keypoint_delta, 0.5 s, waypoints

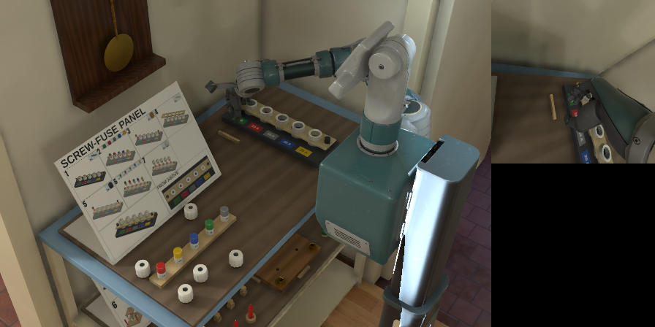R -31 1186 1528, -1 100 0, -24 0 97, 30, tips 15 25 124, 24 69 125, 6 69 125, -10 40 66, -21 39 60. Base. Camera 1309, 0 67 74, 100 0 0

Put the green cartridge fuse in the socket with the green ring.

R474503299520500501484500495t500497500i500502500m500502500r500500500l499500500
